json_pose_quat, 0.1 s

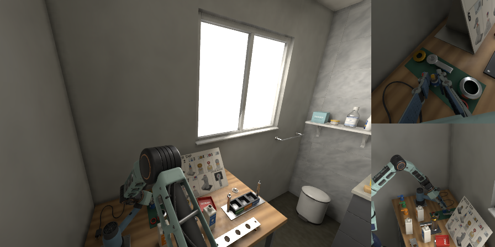R 668 72 65, 51 -37 -78, -59 -80 0, 22. Base. Camera 7 101 727, 90 -35 -26, -36 -93 0
{"arm": {"position": [0.668, 0.072, 0.065], "rotation": [0.104, 0.895, -0.295, 0.319], "gripper": 0.022}, "base": [0.000, 0.000, 0.000]}

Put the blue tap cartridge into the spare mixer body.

{"arm": {"position": [0.668, 0.072, 0.078], "rotation": [0.099, 0.899, -0.282, 0.320], "gripper": 0.014}}
